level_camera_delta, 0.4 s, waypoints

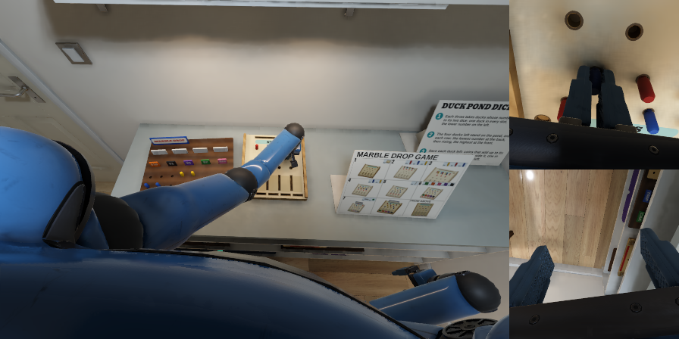R 479 749 -3, 0 100 0, -31 0 95, 94. L 144 810 539, 0 98 20, -100 -1 5, 12. Base. Camera 876, 0 87 50, 100 0 0

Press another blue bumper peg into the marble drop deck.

R499499500 L499500500500499499518 B500500500
